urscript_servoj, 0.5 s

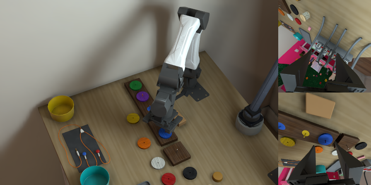R joints 35 1 117 48 92 8, 296 -139 58, 22 10 -97, -43 90 0, 62. L joints -32 -19 122 56 49 -24, 302 336 143, 58 -41 -71, 14 90 -41, 75. Camera 939 675 1433, -36 -55 -75, -84 55 0
servoj([0.6027, 0.0180, 2.0446, 0.8357, 1.6126, 0.1483]) # right
rq_move(45) # right
servoj([-0.5608, -0.3390, 2.1345, 0.9791, 0.8571, -0.4179]) # left
rq_move(0) # left

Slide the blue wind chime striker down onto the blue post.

servoj([0.6047, 0.0318, 2.0564, 0.8084, 1.6130, 0.1434]) # right
